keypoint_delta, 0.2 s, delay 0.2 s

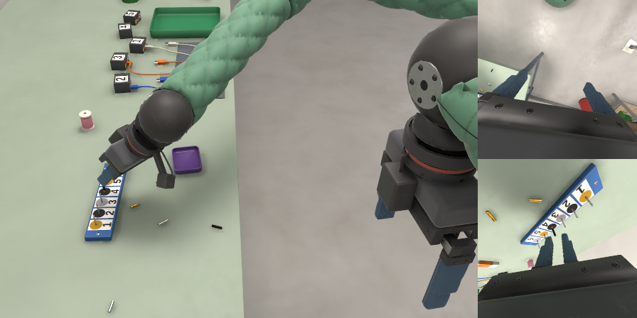R -247 622 704, -61 78 16, -49 -20 -85, 18. L 179 402 339, 0 100 0, 17 0 -98, 110. Camera 686, 0 64 77, 100 0 0

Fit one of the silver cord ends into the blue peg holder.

R517503503499508468490490482 L500500500
